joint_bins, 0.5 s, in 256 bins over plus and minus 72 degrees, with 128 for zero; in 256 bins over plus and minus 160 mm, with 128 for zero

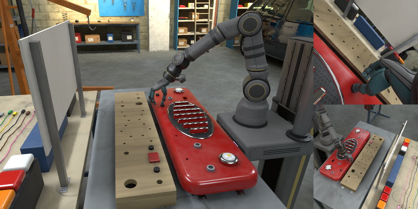R joints 27 7 -1 122 42 24 -63, 454 -138 942, -1 0 -100, 100 0 -1, 22, tips 14 22 104, 18 57 106, 4 57 106. Torso joints 520. Base. Camera 623 846 1374, -15 -90 -41, -99 16 0

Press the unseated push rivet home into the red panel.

114 120 132 130 103 125 165 89 127 125 128 128 129 128 128 129 128 128 128 128 128
